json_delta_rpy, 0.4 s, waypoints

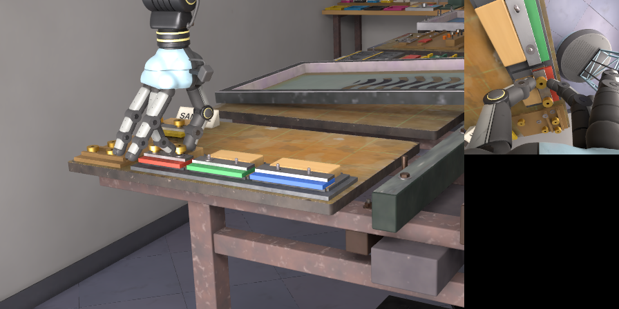R 505 89 57, -3 0 -100, -92 -40 3, 19, tips 0 -23 176, 30 116 165, 0 19 178, -30 108 170. Base. Camera 295 -1281 431, 21 94 -28, 97 -24 -6

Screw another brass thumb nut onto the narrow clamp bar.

{"arm": {"position": {"x": 0.2, "y": 0.1, "z": 0.7}, "rotation": {"roll": 0.0, "pitch": 0.0, "yaw": -6.3}, "grip": 0.03, "thumb": {"thumb_x": 0.0, "thumb_y": 3.6, "thumb_z": -0.9}, "index": {"index_x": 0.0, "index_y": 0.4, "index_z": -0.4}, "middle": {"middle_x": 0.0, "middle_y": -5.2, "middle_z": -1.6}, "ring": {"ring_x": 0.0, "ring_y": -0.1, "ring_z": 0.1}}, "base": {"forward": 0.1, "left": 0.0, "turn_left": 0.0}}
